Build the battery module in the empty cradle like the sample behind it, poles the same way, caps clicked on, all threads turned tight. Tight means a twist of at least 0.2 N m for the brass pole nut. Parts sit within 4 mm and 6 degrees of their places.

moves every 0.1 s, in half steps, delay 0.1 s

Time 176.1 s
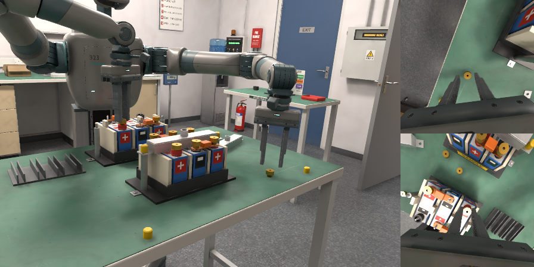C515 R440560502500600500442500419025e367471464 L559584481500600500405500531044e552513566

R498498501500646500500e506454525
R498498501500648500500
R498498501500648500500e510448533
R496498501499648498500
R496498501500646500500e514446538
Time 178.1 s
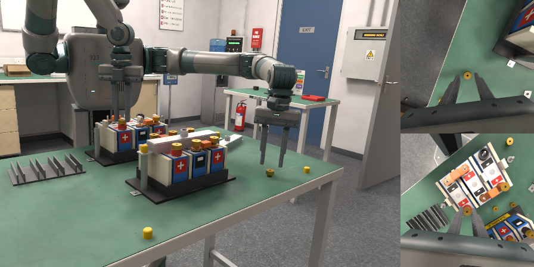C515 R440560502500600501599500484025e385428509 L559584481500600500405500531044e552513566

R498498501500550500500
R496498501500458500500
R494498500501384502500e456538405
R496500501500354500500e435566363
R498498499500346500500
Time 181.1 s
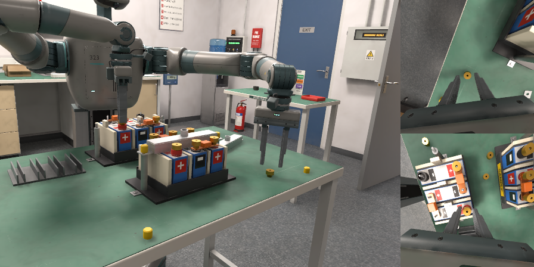C515 R440560502501600501534501406035e367484459 L559584481500600500405500531044e552513566

hold
hold
R498498499500548500465e500484506
R498498499500594500500
R498498501500632500500e500462513
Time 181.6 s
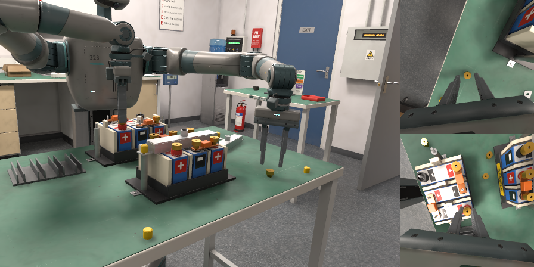C515 R440560502501600501524500403025e366484459 L559585481500600500405500531044e552513566

R498498501500642500500
R498498501500648500500e503458516
R498498501500650500500
R498498501500652500500e504454520
R498498501500652500500
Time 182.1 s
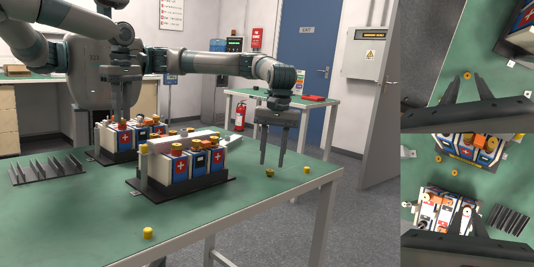C515 R440560502501600500429500430025e366475462 L559584481500600500405500531044e552513566

R498498501500654500500e507454523
R498498501500654500500
R498498501500654500500e508452527
R498498501500652500500
R498498501500652500500e512448532
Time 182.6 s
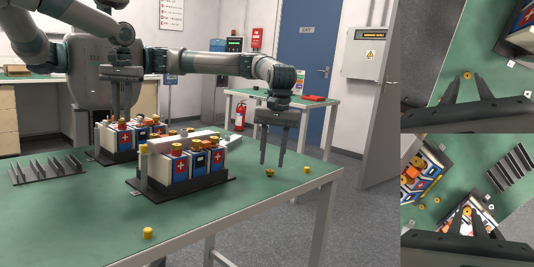C515 R440560502500600499405500533025e367466467 L559584481500600500405500531044e552513566

R498498501500652500500
R498498501500654500500e514446538
R498498501500654500500
R498498501500654500500e516444545
R498498501498652501500
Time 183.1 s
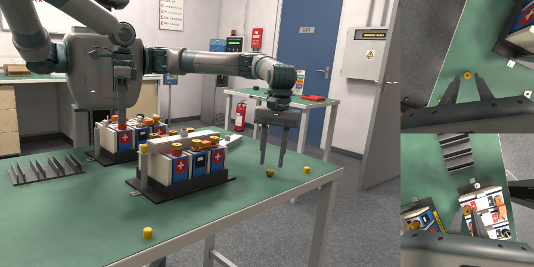C515 R440560502499600500487500599025e370454475 L559584481500600500405500531044e552513566

R498498501498652501500
R498498501498652501500e524442560
R498498501498654501500
R498498501498654501500
R498498501498652501500
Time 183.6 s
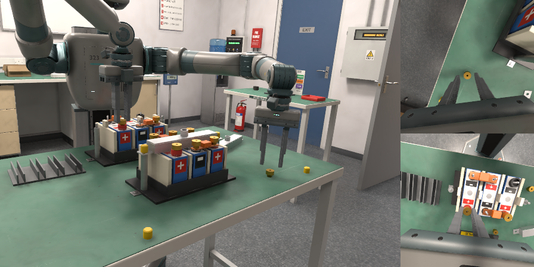C515 R440560502499600501583500556025e374442486 L559584481500600500405500531044e552513566

R498498501498652501500e542444583
R498498501498652501500
R498498501499646502510
R496498501501574502500e519488528
R496498501500476500500e476534440
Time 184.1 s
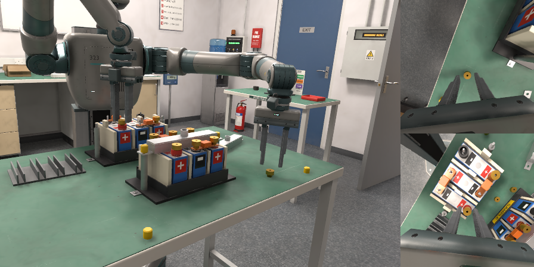C515 R440560503500600501589500454035e382430503 L559584481500600500405500531044e552513566

R496498499500396500500e450564390
R495498497499358498500
R497498497499348498500
R498498501499346498500
R499498502500346500500
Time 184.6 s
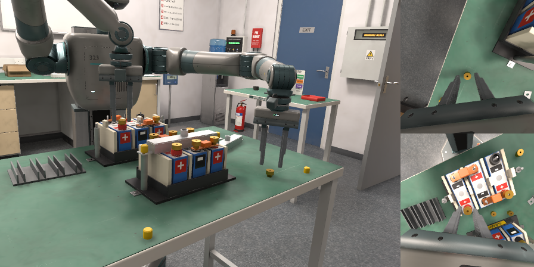C515 R439560502499600501597500526035e375439489 L559584481500600500405500531044e552513566

R498498501500348500500e483566436
R498500501500348500500
R498500499500348500500
R496500501500346500500e488562453
R498498501500346500500
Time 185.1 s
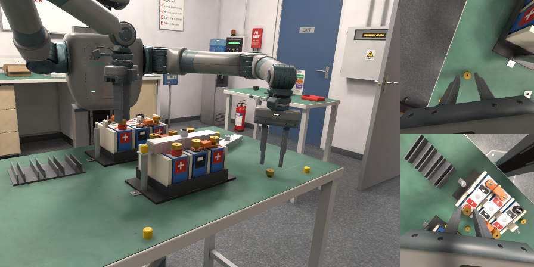C515 R440560502499600500520501598035e370453476 L559584481500600500405500531044e552513566

R498498501500346500500e488556462
R498498501502346499500
R496500501502346499500e490556466
R498500501502346499500
R499500502500348500500e494548473
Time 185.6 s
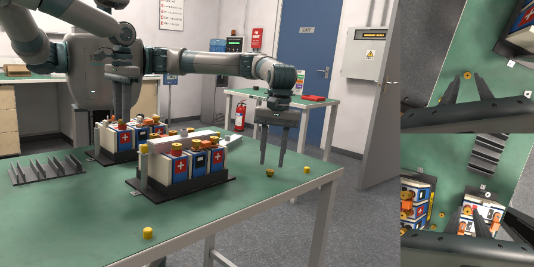C515 R440560502500600499421500561035e368465468 L559584481500600500405500531044e552513566

R499498502500348500500
R497498503500348500500e497548478
R496498501500350500500
R498500501500352500500e496544480
R498500501500354500500
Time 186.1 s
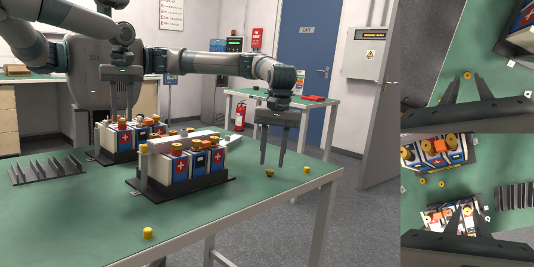C515 R440560502500600500410500457035e367474463 L559584481500600500405500531044e552513566

R498500501500354500500e499542484
R499498502500354500500
R497498503500354500500e502540487
R497498503500354500500
R496500501499374498500
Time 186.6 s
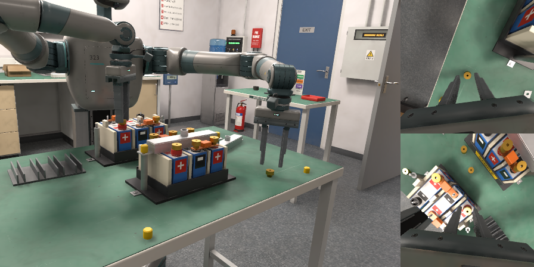C515 R440560502500600500493501400035e367483460 L559584481500600500405500531044e552513566

R498500501499418498500e500522494
hold
hold
R496498501
hold
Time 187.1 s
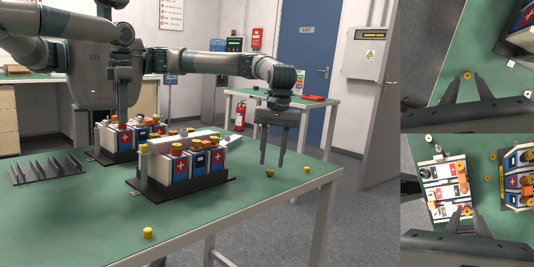C515 R440560502501600501538500408035e367487458 L559584481500600500405500531044e552513566

R496498501500506500465
R498498501500542500500
R498498501500588500500
R498498501500626500500e498472509
R498498501500642500500
R498498501500646500500e500458515
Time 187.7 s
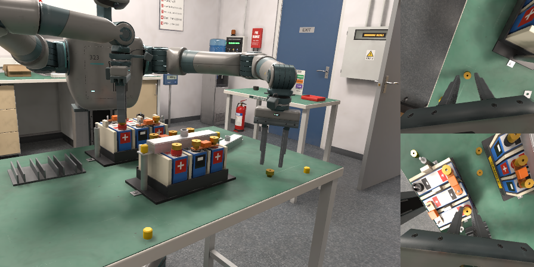C515 R440560502501600500500500400025e367485459 L559584481500600500405500531044e552513566

R498498501500646500500
R498498501500646500500
R498498501500646500500e503460516
R498498501500648500500
R498498501500650500500
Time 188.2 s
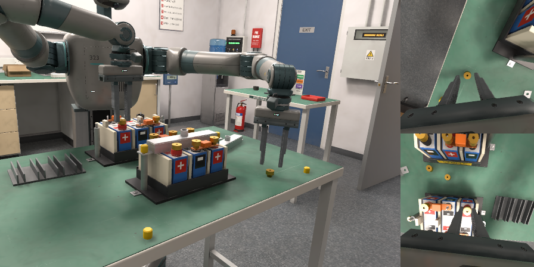C515 R440560502501600499413500450025e367476462 L559584481500600500405500531044e552513566

R498498501500652500500e504458520
R498498501500654500500
R498498501500654500500e508450527
R498498501498654501500
R498498501500654500500
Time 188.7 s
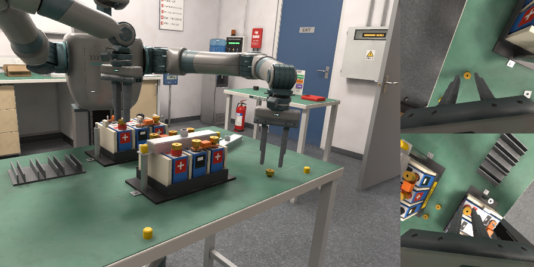C515 R440560502500600499416500554025e368467467 L559584481500600500405500531044e552513566

R498498501500654500500e510450533
R498498501500654500500
R498498501500652500500
R498498501498652501500e515446542
R498498501498654501500
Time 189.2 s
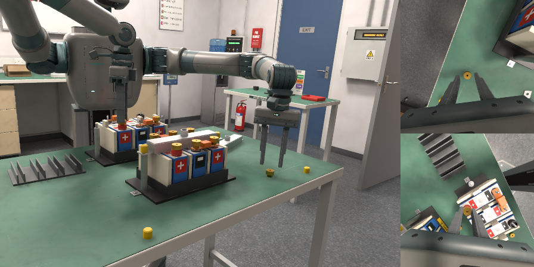C515 R440560502499600500511500599025e369456474 L559584481500600500405500531044e552513566

R498498501498654501500e521438554
R498498501498654501500
R498498501498654501500
R498498501498654501500e532440572
R498498501498654501500
